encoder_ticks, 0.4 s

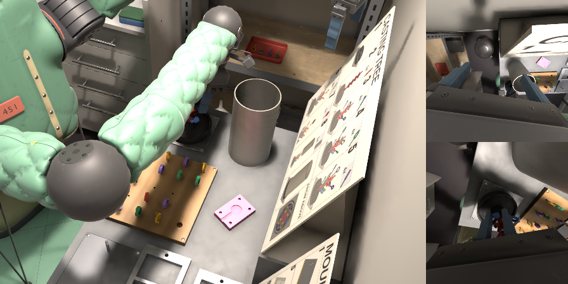R joints 109 -3 -92 104 -67 97 -129, 480 263 75, -4 -26 -96, 81 -57 12, 22. L joints 145 53 -124 95 120 -100 34, 721 416 321, 0 0 -100, 0 -100 0, 110. Torso joints 462. Camera 950 -413 899, -35 55 -76, 81 58 5
3286,2012,1002,3232,1291,3147,586,22,3693,2655,634,3123,3417,913,2438,110,462

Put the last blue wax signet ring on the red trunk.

3286,2012,1002,3232,1291,3147,587,28,3693,2655,633,3123,3417,913,2438,110,462
